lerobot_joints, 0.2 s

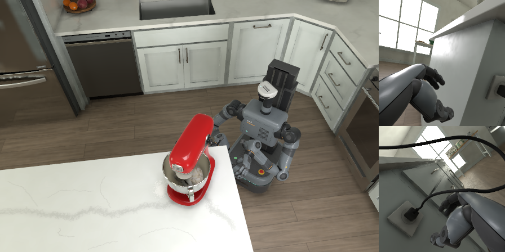R joints 4 34 -29 136 -33 -66 141, 550 -166 649, 86 49 -15, 50 -87 2, 53, tips 17 12 124, 27 81 125, 6 82 124, -16 81 121. L joints 25 15 -44 135 -32 -93 100, 515 31 677, 71 -46 -54, -67 -68 -30, 55, tips 17 -11 124, 27 -83 124, 6 -83 124, -16 -83 121. Torso joints 181. Base. Camera 1445 398 2255, -52 -39 -76, -58 81 -2
{"right_j1.pos": 4.2, "right_j2.pos": 34.4, "right_j3.pos": -29.4, "right_j4.pos": 136.0, "right_j5.pos": -33.4, "right_j6.pos": -65.6, "right_j7.pos": 141.2, "right_grip.pos": 55, "right_thumb_x.pos": 16.6, "right_thumb_y.pos": 12.4, "right_thumb_z.pos": 123.7, "right_index_x.pos": 26.7, "right_index_y.pos": 81.3, "right_index_z.pos": 124.7, "right_middle_x.pos": 5.6, "right_middle_y.pos": 81.6, "right_middle_z.pos": 124.4, "right_ring_x.pos": -15.6, "right_ring_y.pos": 81.1, "right_ring_z.pos": 120.9, "left_j1.pos": 25.4, "left_j2.pos": 14.9, "left_j3.pos": -44.5, "left_j4.pos": 134.5, "left_j5.pos": -32.3, "left_j6.pos": -93.5, "left_j7.pos": 100.1, "left_grip.pos": 58, "left_thumb_x.pos": 16.9, "left_thumb_y.pos": -11.1, "left_thumb_z.pos": 123.7, "left_index_x.pos": 26.8, "left_index_y.pos": -82.8, "left_index_z.pos": 124.4, "left_middle_x.pos": 5.6, "left_middle_y.pos": -83.0, "left_middle_z.pos": 124.2, "left_ring_x.pos": -15.9, "left_ring_y.pos": -83.4, "left_ring_z.pos": 120.8, "t1.pos": 180.7, "forward.pos": 0.0, "left.pos": 0.0, "turn_left.pos": 0.0}

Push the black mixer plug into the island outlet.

{"right_j1.pos": 3.1, "right_j2.pos": 34.0, "right_j3.pos": -34.9, "right_j4.pos": 136.0, "right_j5.pos": -41.6, "right_j6.pos": -72.2, "right_j7.pos": 138.4, "right_grip.pos": 54, "right_thumb_x.pos": 16.8, "right_thumb_y.pos": 12.5, "right_thumb_z.pos": 123.7, "right_index_x.pos": 26.6, "right_index_y.pos": 81.4, "right_index_z.pos": 124.5, "right_middle_x.pos": 5.6, "right_middle_y.pos": 81.2, "right_middle_z.pos": 124.4, "right_ring_x.pos": -15.5, "right_ring_y.pos": 80.8, "right_ring_z.pos": 120.9, "left_j1.pos": 25.4, "left_j2.pos": 14.6, "left_j3.pos": -44.3, "left_j4.pos": 135.3, "left_j5.pos": -32.6, "left_j6.pos": -95.0, "left_j7.pos": 100.4, "left_grip.pos": 58, "left_thumb_x.pos": 16.9, "left_thumb_y.pos": -11.0, "left_thumb_z.pos": 123.7, "left_index_x.pos": 26.6, "left_index_y.pos": -83.2, "left_index_z.pos": 124.5, "left_middle_x.pos": 5.6, "left_middle_y.pos": -83.4, "left_middle_z.pos": 124.3, "left_ring_x.pos": -16.3, "left_ring_y.pos": -83.7, "left_ring_z.pos": 120.8, "t1.pos": 180.7, "forward.pos": -0.1, "left.pos": 0.0, "turn_left.pos": 0.0}
